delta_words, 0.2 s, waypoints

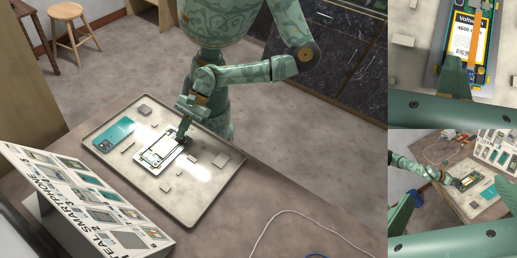R -260 312 959, 45 30 -84, -89 10 -44, 110. L -3 699 563, -39 76 -52, -80 1 61, 0. Camera 748, 5 77 64, 100 -6 0

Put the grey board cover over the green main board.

R right 0 L left 2 up 13 away 2 open 40
